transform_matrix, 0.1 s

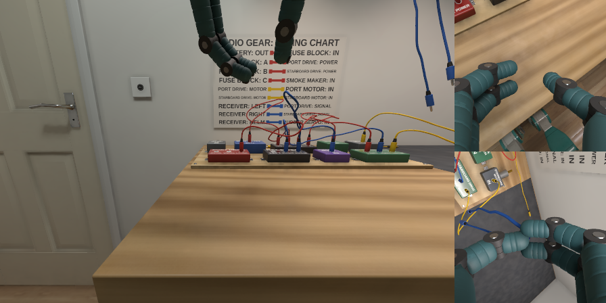R 595 -420 430, 54 -20 -82, 79 -20 58, 0, tips 0 -10 129, 12 0 130, -12 -2 129. L 383 -38 191, 33 -47 -82, -58 -79 21, 26, tips 0 22 146, 12 -21 147, -12 -21 147. Base. Head 0 13. Camera 191 1 124, 98 0 -22, 0 -100 0
right matrix: 0.280 0.792 0.542 0.595 0.959 -0.203 -0.200 -0.420 -0.049 0.575 -0.816 0.430; gripper: 0.000; thumb: 0.000 -0.010 0.129; index: 0.012 0.000 0.130; middle: -0.012 -0.002 0.129
left matrix: 0.746 -0.581 0.327 0.383 -0.407 -0.786 -0.466 -0.038 0.527 0.214 -0.822 0.191; gripper: 0.026; thumb: 0.000 0.022 0.146; index: 0.012 -0.021 0.147; middle: -0.012 -0.021 0.147
base: 0.000 0.000 0.000
head: 0.000 0.219

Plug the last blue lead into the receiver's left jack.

right matrix: 0.281 0.793 0.540 0.595 0.958 -0.203 -0.201 -0.421 -0.050 0.574 -0.817 0.429; gripper: 0.001; thumb: 0.000 -0.008 0.127; index: 0.012 -0.003 0.129; middle: -0.012 -0.003 0.129
left matrix: 0.745 -0.581 0.328 0.382 -0.407 -0.785 -0.466 -0.039 0.528 0.214 -0.822 0.191; middle: -0.012 -0.020 0.147
base: 0.001 0.001 -0.005
